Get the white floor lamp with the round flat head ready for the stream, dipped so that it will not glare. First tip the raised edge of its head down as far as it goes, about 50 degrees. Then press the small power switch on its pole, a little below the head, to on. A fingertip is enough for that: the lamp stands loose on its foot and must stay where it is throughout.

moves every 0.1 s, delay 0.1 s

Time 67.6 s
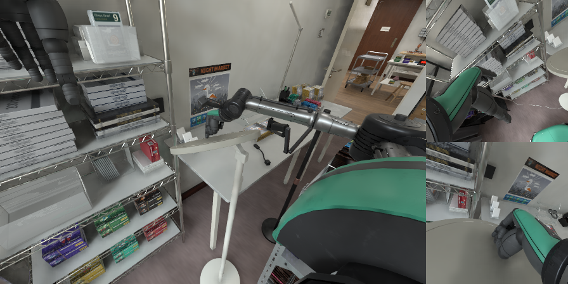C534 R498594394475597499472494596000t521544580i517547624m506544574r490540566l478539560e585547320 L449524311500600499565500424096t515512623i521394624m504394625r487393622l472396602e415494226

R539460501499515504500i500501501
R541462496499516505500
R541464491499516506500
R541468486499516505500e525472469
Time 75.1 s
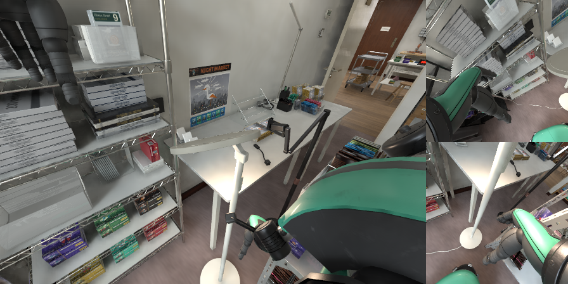C534 R533652326477597499536509593096t515488623i521601626m504606625r487607622l472604602e596545311 L449524311500600499565500424096t515512623i521394624m504394625r487393622l472396602e415494226

hold
hold
hold
hold
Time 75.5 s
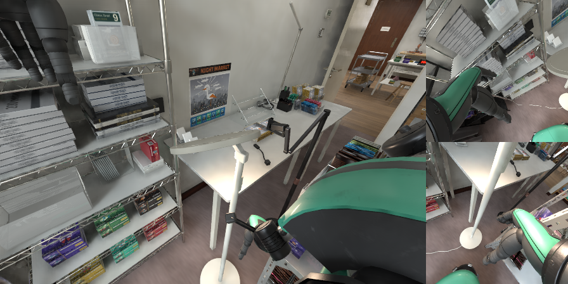C534 R533652326477597499536509593096t515488623i521601626m504606625r487607622l472604602e596545311 L449524311500600499565500424096t515512623i521394624m504394625r487393622l472396602e415494226

done
